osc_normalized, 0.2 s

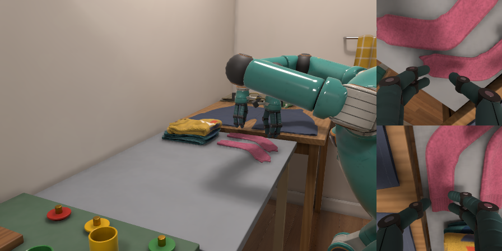R 567 -151 64, 1 0 -100, -10 100 0, 29, tips 0 -24 145, 12 22 146, -12 23 146. L 410 -70 67, 1 1 -100, 69 -72 0, 31, tips 0 25 146, 12 -24 146, -12 -24 146. Base. Camera 16 1133 425, 52 -81 -26, -84 -54 -1

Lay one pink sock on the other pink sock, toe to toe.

[0.003, -0.002, -0.025, 0.000, 0.000, 0.000, 0.52, 0.000, 0.000, 0.000, 0.000, 0.000, 0.000, 0.000, 0.000, 0.000, 0.001, -0.001, -0.024, -0.002, 0.014, -0.049, 0.50, 0.000, 0.000, 0.000, 0.000, 0.000, 0.000, 0.000, 0.000, 0.000, 0.000, 0.000, 0.000]
